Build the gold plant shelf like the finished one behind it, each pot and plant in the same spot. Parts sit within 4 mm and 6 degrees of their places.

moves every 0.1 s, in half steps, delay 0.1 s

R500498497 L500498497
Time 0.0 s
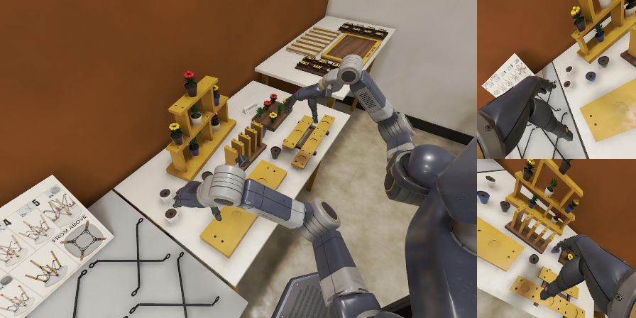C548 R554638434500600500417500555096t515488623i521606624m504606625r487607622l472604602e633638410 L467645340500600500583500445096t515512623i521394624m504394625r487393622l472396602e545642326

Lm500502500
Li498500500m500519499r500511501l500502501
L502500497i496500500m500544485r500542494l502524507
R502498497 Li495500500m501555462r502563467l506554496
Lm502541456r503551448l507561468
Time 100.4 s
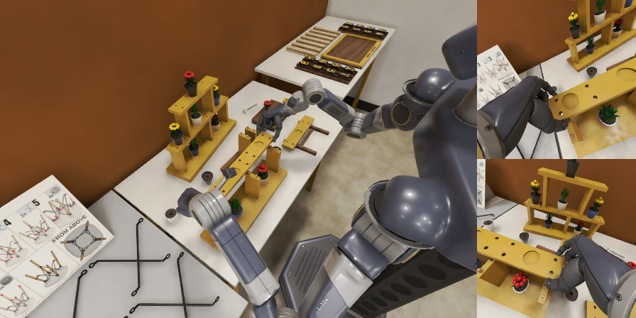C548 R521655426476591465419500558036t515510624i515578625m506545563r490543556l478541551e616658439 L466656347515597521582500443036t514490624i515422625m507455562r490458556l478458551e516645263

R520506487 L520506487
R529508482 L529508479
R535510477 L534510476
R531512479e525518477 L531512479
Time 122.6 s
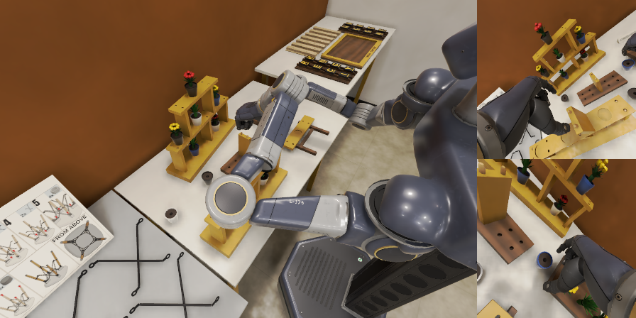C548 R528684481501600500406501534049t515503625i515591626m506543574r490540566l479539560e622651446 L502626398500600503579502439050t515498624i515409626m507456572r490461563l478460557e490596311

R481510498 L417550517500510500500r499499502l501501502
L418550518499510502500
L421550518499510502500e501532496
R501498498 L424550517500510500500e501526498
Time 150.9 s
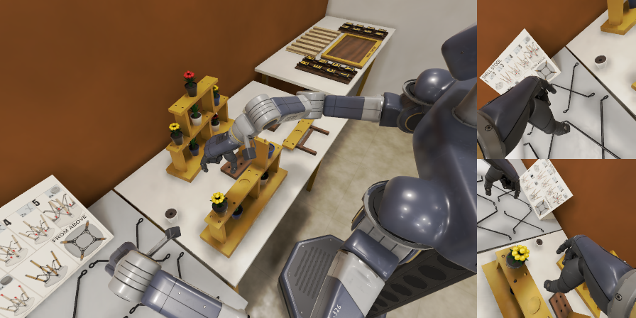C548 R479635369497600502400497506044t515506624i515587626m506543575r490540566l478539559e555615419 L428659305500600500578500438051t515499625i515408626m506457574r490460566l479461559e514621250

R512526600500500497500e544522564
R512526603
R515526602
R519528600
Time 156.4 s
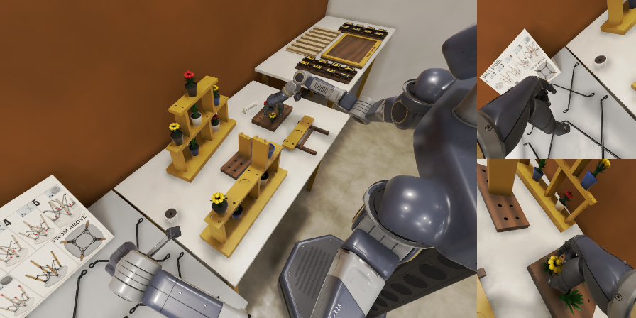C548 R537688498497600500400497506028t515516624i515576625m506543570r490540562l479540557e623647450 L429659305500600500578500438051t515499625i515408626m506457574r490460566l479461559e514621250

R502496501m500501498r500501498l500501498 L502500504i500499500
R502484501 L502510524500502500500t500496500i500503500m500500499r500500499
R501468498 L502522550499504502500t500499500i500501500m500499500r501500500
R500448493 L502534572499506502500t500497500i500503500r500500499e474508531
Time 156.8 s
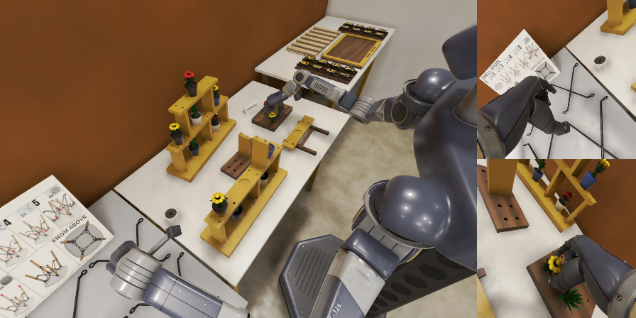C548 R537687498497600500400497506029t515516624i515576625m506544567r490541560l479541554e623646450 L429660307500600500578500437051t515498625i515408626m506457574r490460566l479461559e513622250

R499432484 L502540590500508500500t500501500i500499500r500500501e470510540
R495436464 L501542597500508500500e464512550
R491448443 L503544598502508501500
R490456431 L503544598502508501500
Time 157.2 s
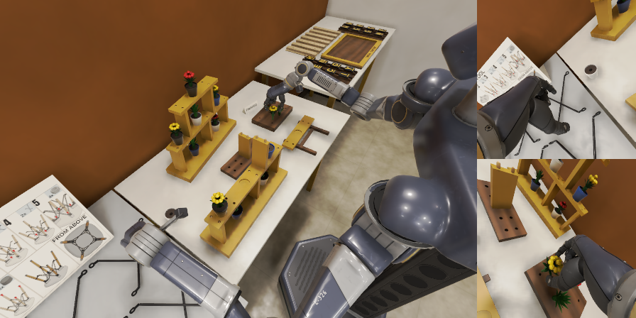C548 R537674494497600500400497506029t515516624i515576625m506544567r490541559l479541554e625644452 L428669326500600500574500433050t515497625i515409626m506456574r490460566l479461560e507624259

R487458425 L501544597500508500500
R487458419e503500500 L503544598499508502500e468510568
R486456413 L503544595500508503500r500500499e472508569
R487452412 L502538582502506501500
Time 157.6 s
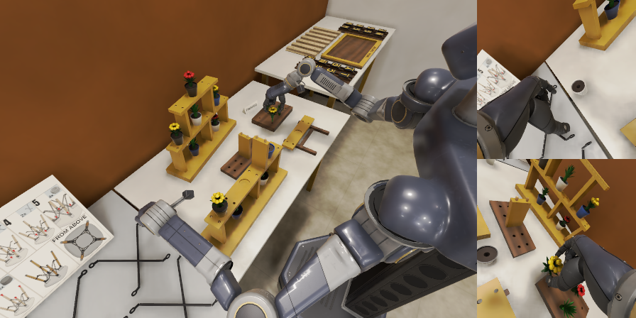C548 R534666480497600500400497506029t515516624i515576625m506544567r490541559l479541554e626645451 L429678345501600500571499429050t515498625i515409626m506456574r490460567l479461560e500628272

R485452411498500499500 L503530565500506500500
R485452411500500497500 L503520545
R485452411 L502512530502502501500
R485454411e466478514 L500504513
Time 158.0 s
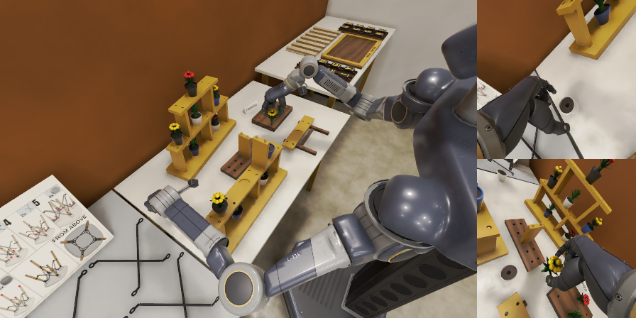C548 R531656461498600500400498506029t515516624i515576625m506544567r490541559l479541554e623644452 L429686362500600499567499426050t515498625i515409626m506456574r490460566l479461560e497630284

R486454413
R486452413
R484452412498500499500
R485454411 L503498500
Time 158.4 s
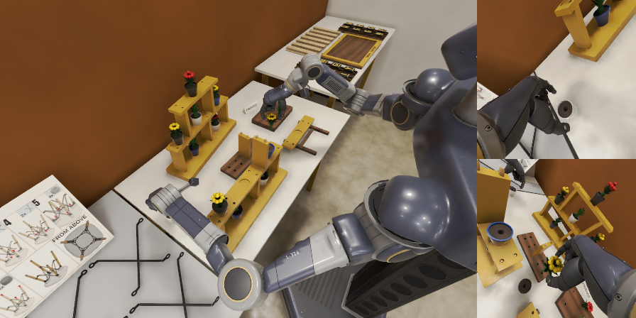C548 R527645440498600500400498506029t515516624i515576625m506544567r490541559l479541554e615639454 L429687364500600500567500425050t515498625i515409626m506456574r490460566l479461560e497630286

R485454411e434458504
R484450409e428450502
R485454411500498497500
R489474426
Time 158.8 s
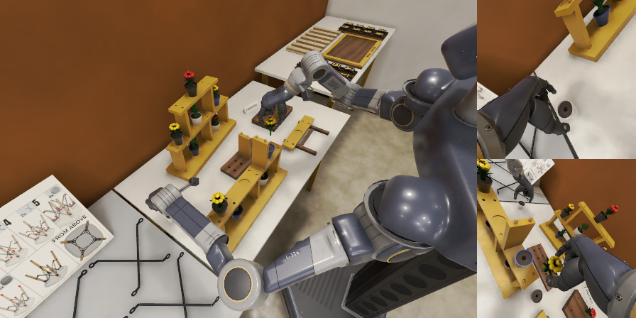C548 R523634420499600500400499506029t515516624i515576625m506544567r490541559l479541554e601630456 L429687365500600500567500425050t515498625i515409626m506456574r490460566l479461560e497630286

R493496447
R499512472
R502520491
R503514500
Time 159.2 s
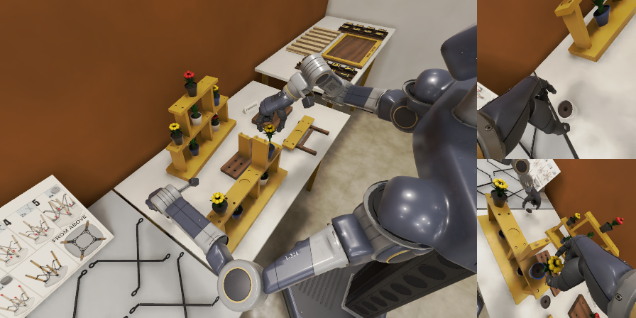C548 R521632408500600500400500506029t515516624i515576625m506544567r490541559l479541554e591626453 L429687364500600500567500425050t515498625i515409626m506456574r490460566l479461560e497630286

hold
Rt499506499i501494500r500501500
hold
hold
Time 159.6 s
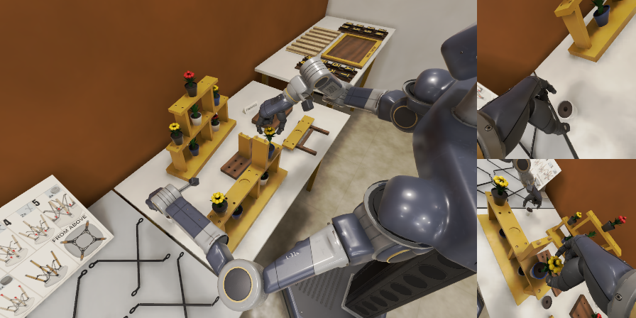C548 R521634408500600500400500506029t515516624i515577625m506544567r490541559l479541554e592628453 L429687364500600500567500425050t515498625i515409626m506456574r490460566l479461560e497630286

hold
R503500502
hold
hold
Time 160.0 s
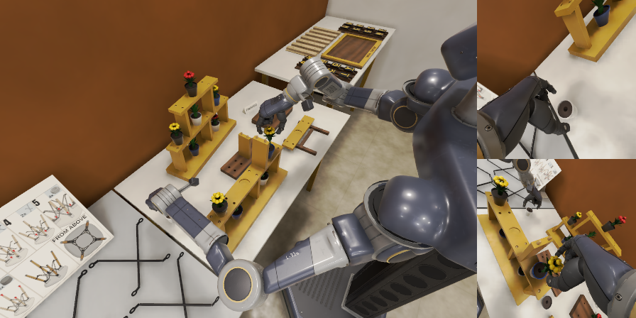C548 R521634408500600500400500505029t514516624i515577626m506544567r490541559l479541554e592628453 L429687364500600500567500425050t515498625i515409626m506456574r490460566l479461560e497630286

hold
R500504500499500504500
R498512499497502508500
R498524499
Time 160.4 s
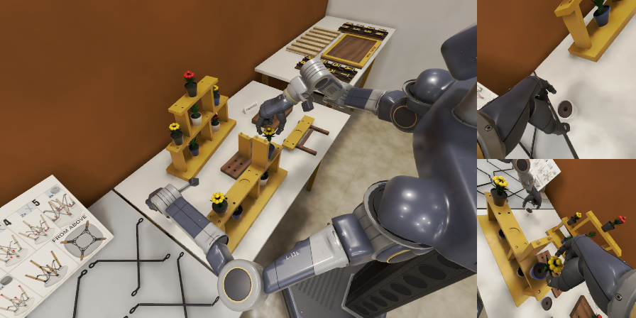C548 R521635408499600500400499505029t514516624i515577626m506544567r490541559l479541554e592629453 L429687364500600500567500425050t515498625i515409626m506456574r490460566l479461560e497630286

R500534500499500502500
R501534498t501506499
R501528498
R503520500e513510500
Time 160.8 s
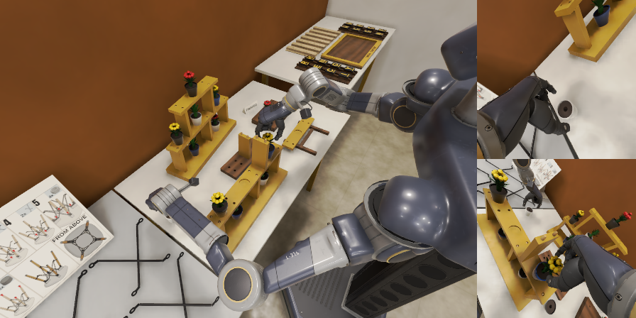C548 R520642408497600498400497506029t514516624i515577626m506544567r490541559l479541554e596634452 L429687364500600500567500425050t515498625i515409626m506456574r490460566l479461560e497630286

R503514500
hold
R503502500
hold
hold
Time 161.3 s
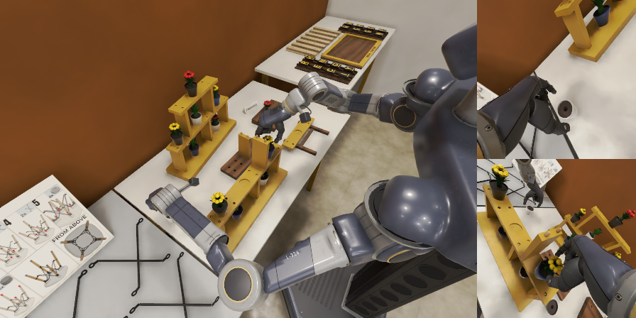C548 R520645408497600498400497506029t514517624i515577626m506544567r490541559l479541554e598636452 L429687364500600500567500425050t515498625i515409626m506456574r490460566l479461560e497630286

L500516500t500497500i500502500
Rt502506500 L500532500t500496500i500503500
L500538500
L500536500t500496500i500503500
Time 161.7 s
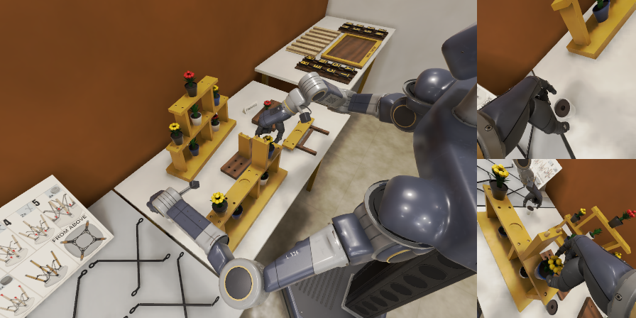C548 R520645408497600498400497506029t515516624i515577626m506544567r490541559l479541554e598636452 L428692364500600500567500425046t515495625i515411626m506456574r490460566l479461560e497632287

L502530501t500496500i500503500
L502518501i500503500
L503508500t500497500i500503500
Lt500497500i500503500
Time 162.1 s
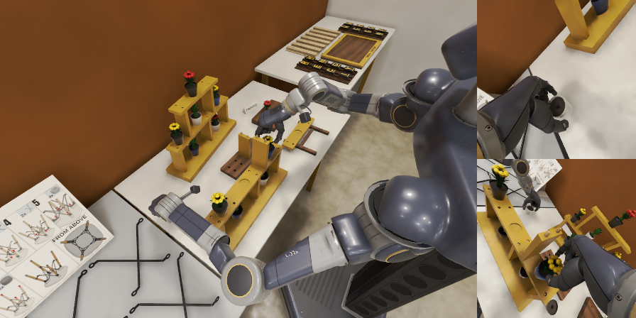C548 R520645408497600498400497506029t516517624i515577626m506544567r490541559l479541554e598636452 L428698365500600500567500425041t515491625i515414626m506456574r490460566l479461560e498635289

Lt500497500i500503500
Lt500497500i500504500
Lt500497500
Lt500497500i500504500
Lt500497500i500505500
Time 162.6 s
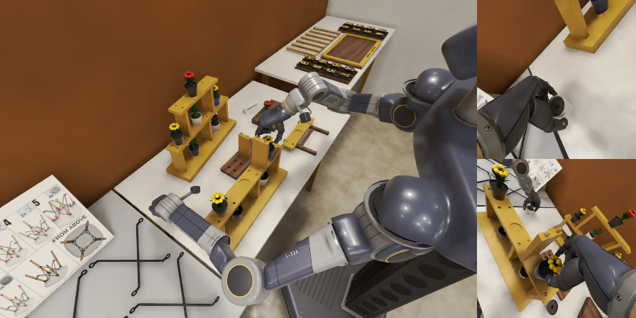C548 R520645408497600498400497506029t516517624i515577626m506544567r490541559l479541554e598636452 L428698364500600500567500425035t515487625i515419626m506456574r490460566l479461560e499635289

Lt500496500i500505500
Rt499505499 Lt500496500i500506500
Lt500496500i500506500
Lt500496500i500507500
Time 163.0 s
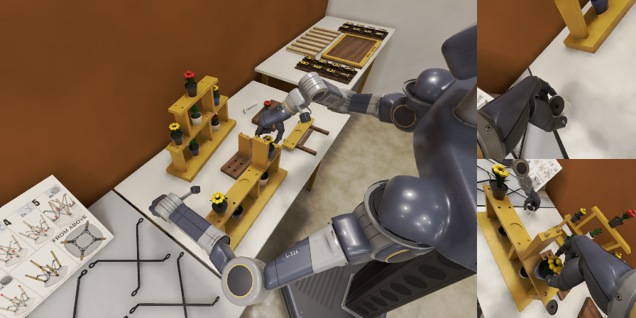C548 R520645408497600498400497506029t515517624i515577626m506544567r490541559l479541554e598636452 L428698365500600500567500425028t515483625i515424626m506456574r490460566l479461560e499635289

Lt500499500i500503500
Lt501495499i501506498m500500499l500500499
Lt501490498i501510497m500500497r500500497l500500497
Lt501487498i501512497
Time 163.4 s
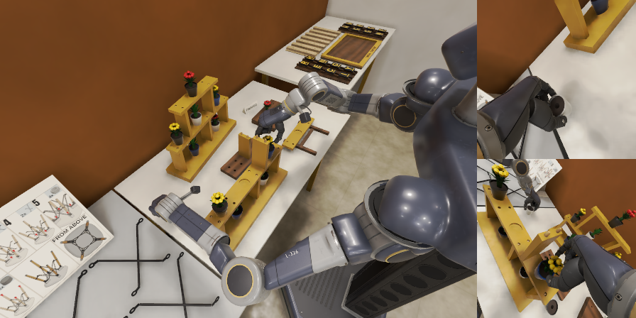C548 R520645408497600498400497506029t515516624i515577626m506544567r490541559l479541554e598636452 L428698365500600500567500425026t515483625i515427626m506456574r490460566l479460559e499635289

Lm500500497r500500497
Lm500500497r500500497l501499498
Lm500500497l501499498
Rt501506500 Lm500500497r500500497l501499498
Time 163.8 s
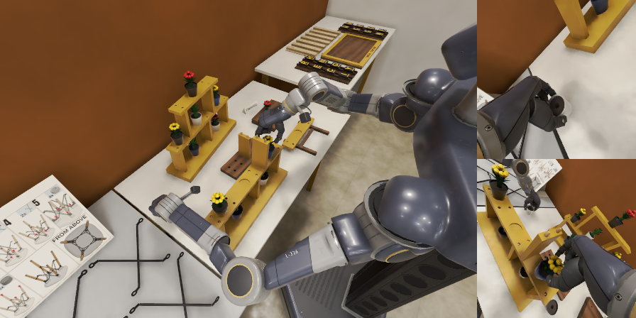C548 R520645408497600498400497506029t515516624i515577626m506544567r490541559l479541554e598636452 L428698365500600500567500425024t515482624i515428625m506456569r490460562l479460556e499635289

Rt501504500i500495499 L503494500m501500497r500500497l500500498
Rt500501500i500498500 L503482500e493486500
Rt500499500i500501500 L503466500m500500497r500499497l500500498
R503498500t499498500i500503500 L503446500
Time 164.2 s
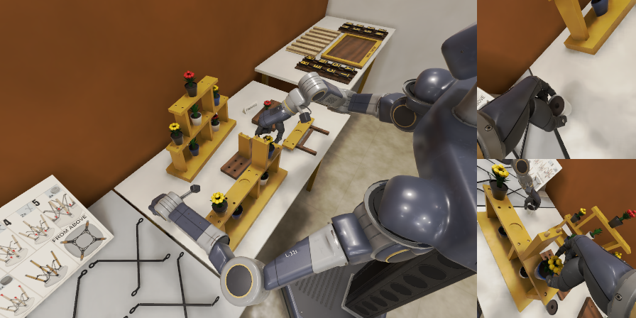C548 R520645408497600498400497506030t515516624i515577626m506544567r490541559l479541554e598636452 L428695365500600500567500425024t515482624i515428625m507456566r490460559l479460553e498634288

R503496500t500497500i501504500 L504428501
R502484501t500496500i500504500 L516418502m500499498r499499499l500499499
R502470501t500492500i500508500m500499503r500500502l500499502 L532418504e491466478
R503448502m500499505r500498503l500499504 L546434505e495468474
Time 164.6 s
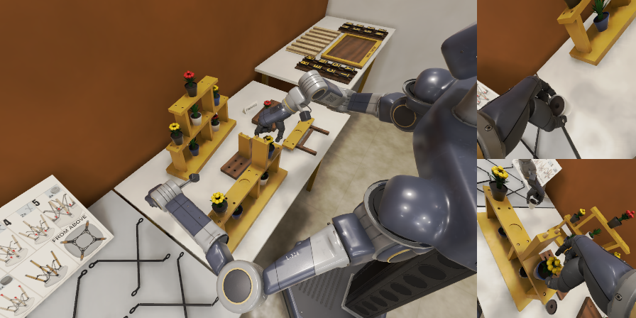C548 R520643408497600498400497506036t515512624i515581626m506544567r490541559l479541554e597635452 L430680365500600500567500425025t515482624i515428625m506455563r490459557l478459552e497629285

R505438509499504502500m500500506r500498504 L555452507r500498499
R514464541500516500500l501499503 L561460509
R523502575500526500500m500500503r500500502l500500502 L565464510
R528526592500532500500r500500502e563522513 L573464510
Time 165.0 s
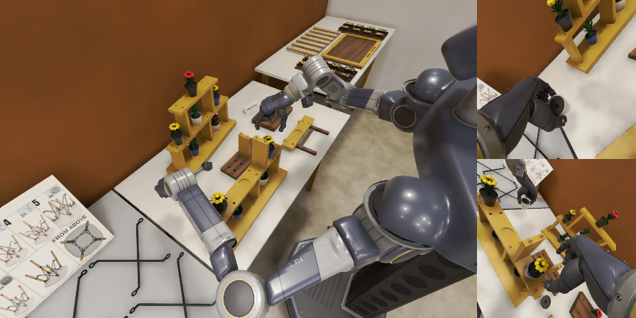C548 R522634414497600499401497514044t515506624i515587626m506544573r490539563l479539558e595629454 L442670367500600500567501426025t515482624i515428625m506455563r490457556l478458551e497624278

R528536592500532500500l500500501e565526507 L576462513
R526540591501532498500r500501502e560530501 L577460511
R527542589501532498500e556530495 L581460512498502499500
R527540589501532498500e553528493 L586458513
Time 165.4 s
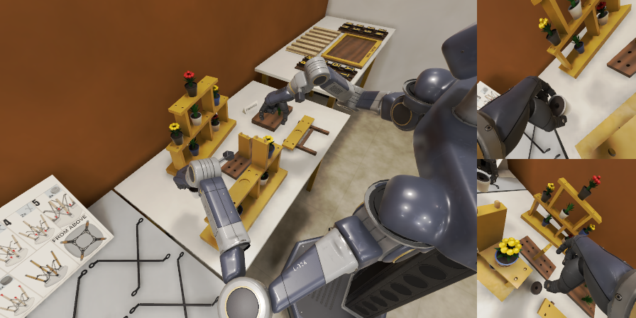C548 R527641432497600499406497535044t514506624i515587626m506543574r490540565l478539559e609635455 L457662369499600500567501425025t515482624i515428625m506455563r490457556l478458551e497621274

R526540591500532500500e547524491 L590454514
R526540591500532500500e540520490 L593452513
R526540591501532498500e536520490 L595454515
R525540589501532498500e529518489 L593452513
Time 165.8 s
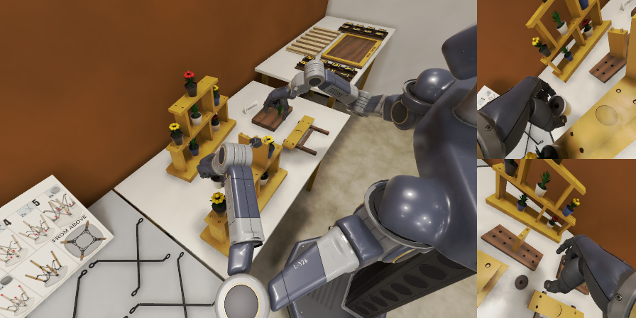C548 R533651455498600499419498559044t514506624i515587626m506543574r490540566l479539559e620641454 L478652372499600500566500425025t515482624i515428625m506455563r490457556l478458551e496617274

R526540588500532500500e526514489 L591456512
R526538588500532500500 L575476510
R527540589501532498500 L552498507
R525540589501532498500 L526516502
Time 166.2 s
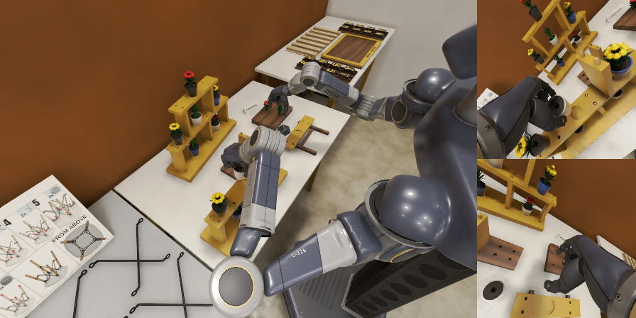C548 R538660475498600499436499577044t514506624i515587626m506543574r490540566l479539559e626645451 L496645375499600500566500425025t515482624i515428625m506455563r490457556l478458551e493612280

R523538588501532498500e504502498 L508522499
R526538588500534500500e500498503 L501514498
R526538588502532501500e496498502
R524536584503530500500e489496504
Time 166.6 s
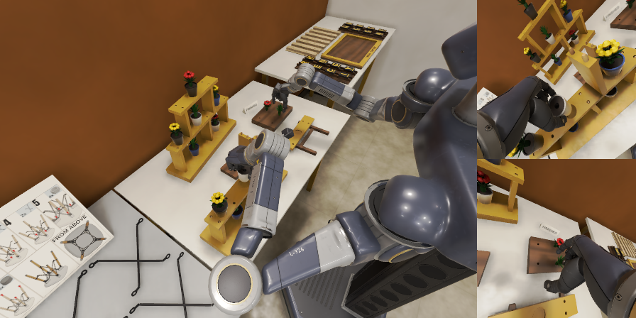C548 R544670495499600499457500590044t514506624i515587626m506543574r490540566l479539559e627645451 L498648375500600500566500425025t515482624i515428625m506455563r490457556l478458551e493614281

R522534577501528498500e485492506
R518526565500524500500
R515520549502518501500
R510514530503512500500
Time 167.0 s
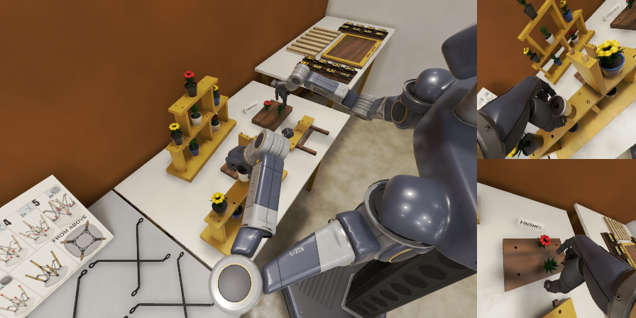C548 R548677511499600499475501597044t514506624i515587626m506543574r490540566l479539559e625644452 L498648375500600499566500425025t515482624i515428625m506455563r490457556l478458551e493614281

R505506516501508498500
R504500508
hold
hold
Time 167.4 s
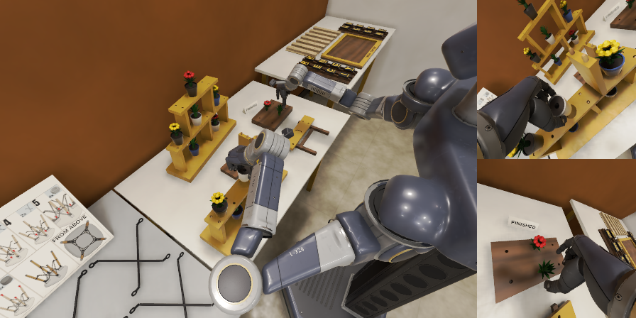C548 R549678515500600500480500598044t514506624i515587626m506543574r490540566l479539559e623643452 L498648375500600499566500425025t515482624i515428625m506455563r490457556l478458551e493614281

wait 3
R499498494 L500500497
hold
L501500496
hold
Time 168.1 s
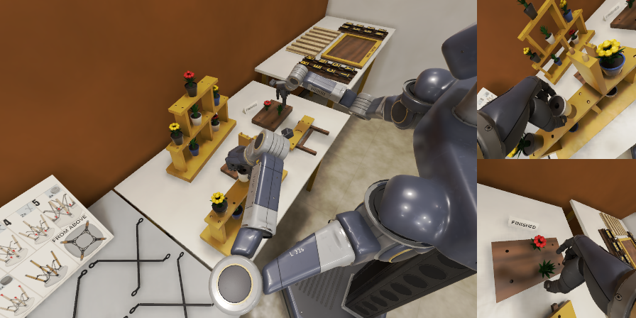C548 R549678514500600500480500598044t514506624i515587626m506543574r490540566l479539559e623644452 L498648375500600499566500425025t515482624i515428625m506455563r490457556l478458551e493614281

hold
L501512498501500498500
L500526497500500497500e504512495
L500532497e504512495
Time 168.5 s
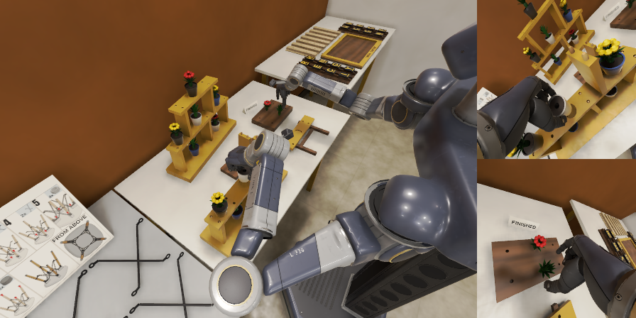C548 R549678514500600500480500598044t514506624i515587626m506543574r490540566l479539559e623644452 L498650375501600500566499425025t515482624i515428625m506455563r490457556l478458551e494615281

L500528497e504514495
L502522497e504514498
L502514497e503508500
hold
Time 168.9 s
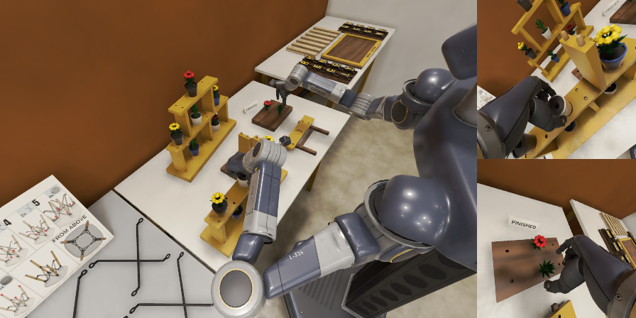C548 R549678514500600500480500598044t514506624i515587626m506543574r490540566l479539559e623644452 L498656375501600499566498425025t515482624i515428625m506455563r490457556l478458551e495617279

L501500498
hold
hold
R503514500504500501500t501505500i500495500 L501500498
R504530501509500502500
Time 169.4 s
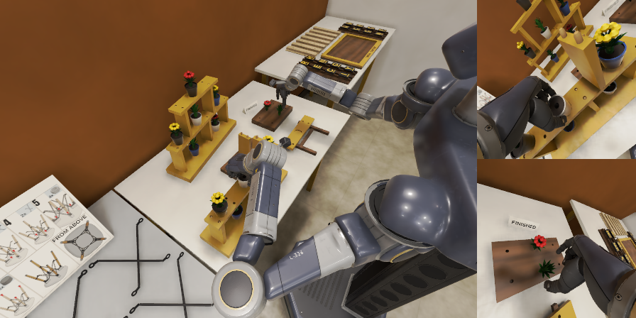C548 R549679514500600500480500598044t514506624i515587626m506543574r490540566l479539559e623644452 L498657375501600499566499425025t515482624i515428625m506455563r490457556l478458551e495618279

R504536501t500505500
R503534500t500505500i500495500
R500528497i500495500
R500516497t500504500i500495500
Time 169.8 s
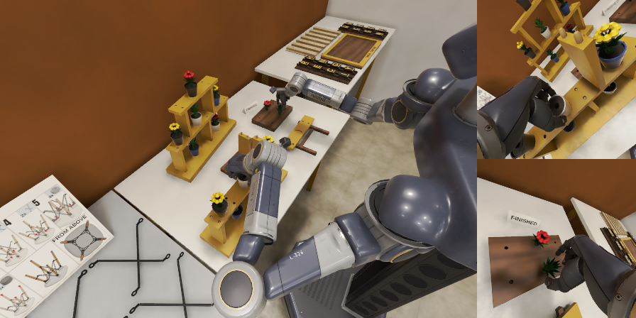C548 R550687515499600503480497598034t515512624i515580626m506543574r490540566l479539559e624647449 L498657375501600499566499425025t515482624i515429625m506455563r490457556l478458551e495618279

R501506498t500503500i500495500
Rt500504500i500495500
R501500498t500501500i500498500
Rt501505500i501495499m500500498r500500498l500500498
Rm500500497r500500497
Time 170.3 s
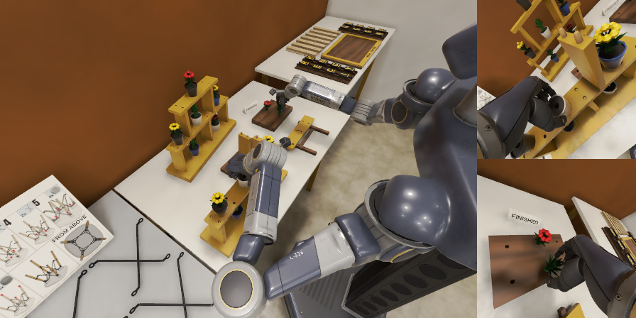C548 R549688515499600504480496598030t515514624i515577626m506543574r490540566l479539559e624648449 L498657375501600499566499425025t515482624i515428625m506455563r490457556l478458551e495618279

Rt500507499i500494499m500500497l501500497
Rm500500497r500500497
Rm500500497r500500497l501501498
Rm500500497l500501498
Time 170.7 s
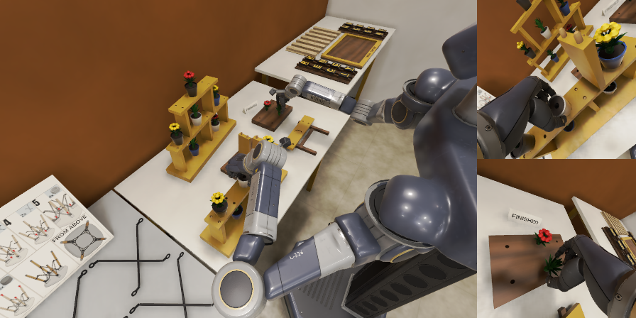C548 R549688515499600504480496598029t515515624i515576625m506543571r490540563l479539556e624648448 L498657375501600499566499425025t515482624i515428625m506455563r490457556l478458551e495618279

Rm500500497r499501498 Lt500488498
hold
hold
R501484498m500501499r500501498l500500499e501490508 Lt500494499i501505499
R501466498e503484512 Lt501500500i500501500
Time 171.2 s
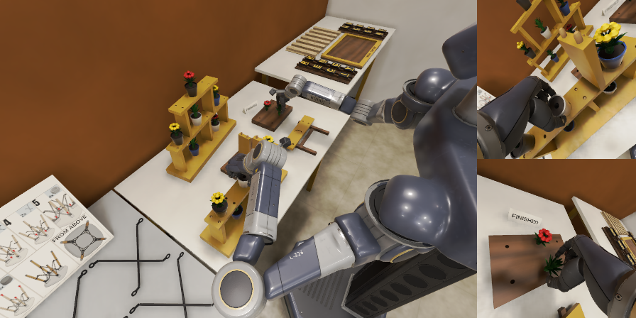C548 R549688515499600503480497598029t515515624i515576625m507543567r490541560l479540554e624648448 L498657375501600499566499425025t514482624i515428625m506455563r490457556l478458551e495618279

R501442498e501478516 Lt500502500i500499500
R498424496e497474518 L501498498t500503500i500497500
R491410488500496500500e493466522 L501496498t500503500i500496500
R480406477500490500500e487462523 L501494498t500507500i500491500m500501503r500501502l500501502
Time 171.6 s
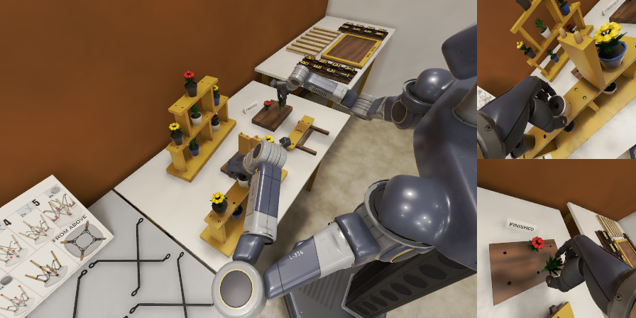C548 R549675514499600504480496598030t515515624i515576625m506544566r490542559l478540554e624644452 L498657375501600499566498425029t514484624i515426625m506455563r490457556l478458551e495618279

R464418458500482500500e481468518 L501486498t501514500i500484500m500501506r500503503l500502504
R448436440500476500500e475476513 L501472498i500485500r500502506l500501503
R438452430498472499500e467480510 L495452496m500500506r500501503l501502503
R433462426498470499500e464482508 L482442497t500503500m500500506r500500502l501502503
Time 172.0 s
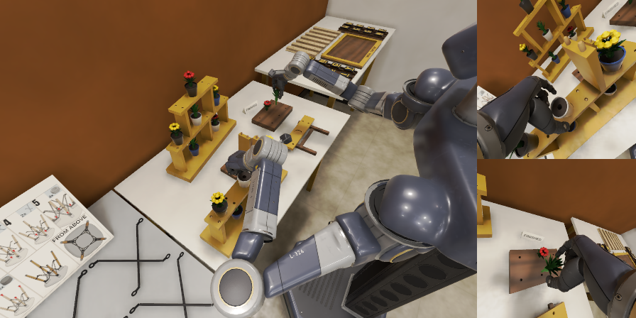C548 R540659504499600504466496594030t515515624i515576625m506544566r490542559l478540554e621637456 L498652375501600499566499425049t515497624i515409625m506456568r490460560l478460555e494616280

R433464423500468500500 L451458495501498498500r500500502l501501503
R437464421500468500500 L419482494501496498500
R439464418500468500500 L402500493500496500500m500500501r500500502
R445466415498468499500e462480504 L399506493r500500502l500500502e505502494
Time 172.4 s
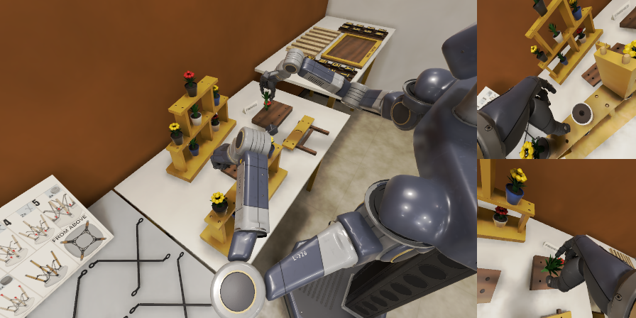C548 R525651488499600503444497583030t515515624i515576625m506544566r490542559l478540554e613634457 L485645374502600500567498426052t515499624i515408625m506456573r490460563l479461558e494612278

R451466412498468499500e463478502 L403508491502496501500r500500502e501500498
R458464410500470500500e463482499 L407508489r500500502e500504503
R462464408500470500500e462484496 L409510483500496503500e499506504
R465466405498468499500e461482495 L407510474500496503500r500500501e500506503
